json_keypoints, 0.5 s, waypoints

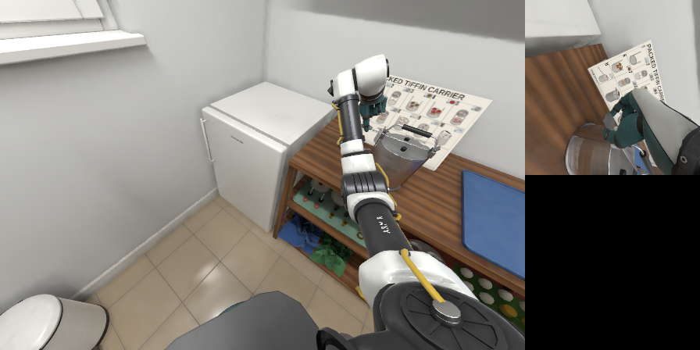R 482 -646 181, -33 -26 -91, 62 -79 -1, 15, tips 15 26 125, 15 69 125, 7 44 67, -10 41 60, -21 41 53. Base. Head -25 40. Camera 136 -41 507, 60 -32 -73, -42 -91 6
{"arm": {"points": [522.5, -615.0, 289.7, 471.6, -632.1, 180.9, 493.3, -659.6, 180.8], "thumb": [14.8, 26.2, 124.6], "index": [15.2, 68.7, 125.4], "middle": [6.6, 43.7, 66.6], "ring": [-9.9, 41.2, 59.8], "little": [-21.4, 40.9, 53.5]}, "base": [0.0, 0.0, 0.000], "head": [-0.439, 0.699]}

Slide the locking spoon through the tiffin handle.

{"arm": {"points": [516.9, -618.2, 290.1, 470.5, -640.8, 181.2, 483.3, -657.1, 181.1], "thumb": [15.9, 32.9, 122.7], "index": [15.9, 63.0, 123.8], "middle": [6.6, 43.7, 66.5], "ring": [-10.0, 41.3, 59.7], "little": [-21.0, 40.4, 54.1]}, "base": [0.1, 0.1, 0.000]}
